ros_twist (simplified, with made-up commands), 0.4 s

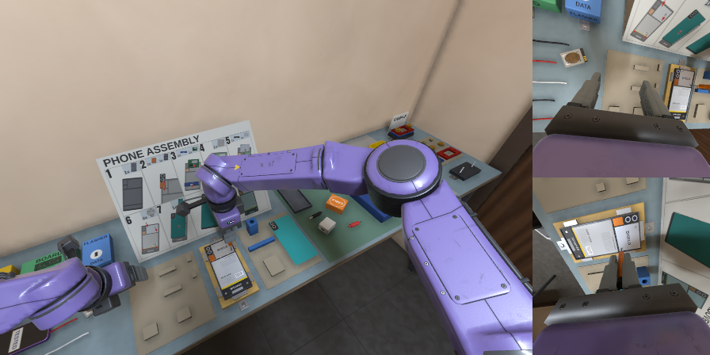R 541 -10 894, 0 0 -100, 97 26 0, 11. L 455 224 909, 49 -3 -87, 22 -96 15, 70. Base. Camera 131 -19 1450, 73 -17 -66, -22 -97 0

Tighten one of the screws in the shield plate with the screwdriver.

right_twist: {linear: {x: 0.004, y: -0.003, z: -0.003}, angular: {x: 0.01, y: 0.00, z: -2.04}}
right_gripper: {position: 0.000}
left_twist: {linear: {x: 0.000, y: 0.000, z: 0.000}, angular: {x: 0.00, y: 0.00, z: 0.00}}
left_gripper: {position: 0.070}
cmd_vel: {linear: {x: 0.000, y: 0.000}, angular: {z: 0.000}}
